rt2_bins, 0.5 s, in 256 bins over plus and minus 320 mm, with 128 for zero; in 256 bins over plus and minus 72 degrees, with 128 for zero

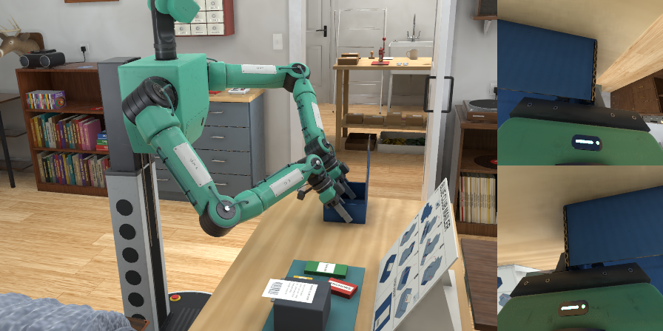R 669 -94 854, 62 -4 -78, 5 100 -1, 30. L 680 105 854, 62 -3 -79, 5 100 0, 30. Base. Camera 685 -1646 1563, -20 92 -32, 98 20 -4

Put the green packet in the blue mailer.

0 114 126 151 125 137 140 92 115 133 153 127 136 114 185 128 128 128
